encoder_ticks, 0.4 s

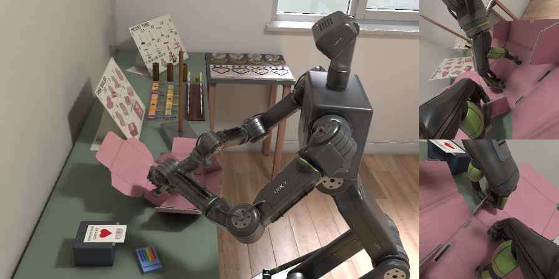R joints 38 14 -58 97 13 -77 52, 494 12 798, 1 7 -100, 99 16 2, 71, tips 15 4 124, 21 90 125, 4 88 125, -12 91 122, -27 91 109. L joints 47 32 -50 84 77 -56 -63, 558 88 844, 38 -8 -92, -4 99 -11, 0, tips 15 -38 106, 19 -52 108, 6 -45 63, -10 -42 57, -22 -42 51. Torso joints 409. Base. Camera 263 1307 1755, 9 -87 -49, -99 -12 4
2481,2207,1392,3147,2197,1167,2639,71,15,4,124,21,90,125,4,88,125,-12,91,122,-27,91,109,2588,2410,1474,3009,2923,1416,1336,0,15,-38,106,19,-52,108,6,-45,63,-10,-42,57,-22,-42,51,409,0,0,2048

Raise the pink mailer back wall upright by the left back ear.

2473,2207,1391,3128,2199,1179,2640,72,17,8,125,21,90,125,3,98,127,-12,91,122,-28,92,108,2498,2459,1465,3128,2816,1517,1369,0,21,-61,90,24,-31,90,6,-45,63,-10,-43,56,-21,-41,52,408,0,0,2048
